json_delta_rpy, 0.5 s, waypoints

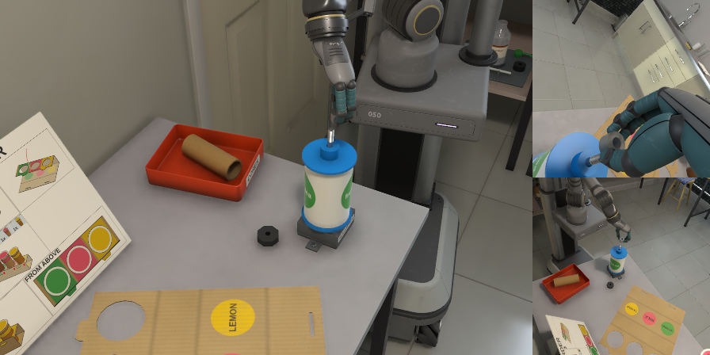R 528 -62 261, 0 0 -100, 90 43 0, 15, tips 13 25 104, 20 51 105, 6 53 106. Base. Camera 1316 75 831, -71 -23 -66, -29 96 -3

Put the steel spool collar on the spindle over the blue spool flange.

{"arm": {"position": {"x": 2.8, "y": -10.2, "z": -12.0}, "rotation": {"roll": 0.0, "pitch": -0.1, "yaw": 0.7}, "grip": 0.00, "thumb": {"thumb_x": 1.5, "thumb_y": 16.9, "thumb_z": -5.7}, "index": {"index_x": -1.5, "index_y": -7.7, "index_z": -2.4}, "middle": {"middle_x": -1.1, "middle_y": -9.6, "middle_z": -3.7}}, "base": {"forward": -0.2, "left": 0.1, "turn_left": 0.0}}
